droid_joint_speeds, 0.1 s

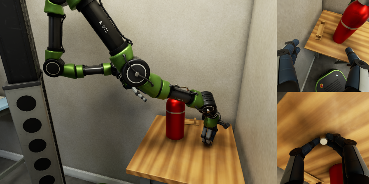R joints 13 23 45 33 -36 129, 623 -313 798, 0 0 -100, -96 -29 0, 16, tips 0 -17 145, 12 16 146, -12 16 146. L joints -12 -19 109 58 -70 41, 444 18 967, 66 -39 -64, -51 -86 0, 124, tips 0 71 145, 12 -70 147, -12 -70 147. Torso joints 773. Base. Camera 1 -871 1333, 39 86 -33, 91 -42 -4

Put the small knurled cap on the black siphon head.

[0.00, 0.00, 0.00, 0.00, 0.00, 0.00, 1.00, 0.000, 0.014, -0.005, 0.000, 0.000, 0.000, 0.000, 0.000, 0.000, 0.00, 0.00, 0.00, 0.00, 0.00, 0.00, 0.01, 0.000, 0.000, 0.000, 0.000, 0.000, 0.000, 0.000, 0.000, 0.000, 0.000, 0.000, 0.000, 0.00]
